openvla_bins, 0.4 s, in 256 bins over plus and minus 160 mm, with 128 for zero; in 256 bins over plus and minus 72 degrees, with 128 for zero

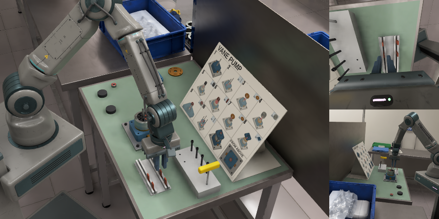R -13 179 1306, -2 76 65, -91 25 -32, 15. Base. Camera 1047, 1 -76 -65

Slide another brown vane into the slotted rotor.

128 130 130 128 128 128 34 128 128 128
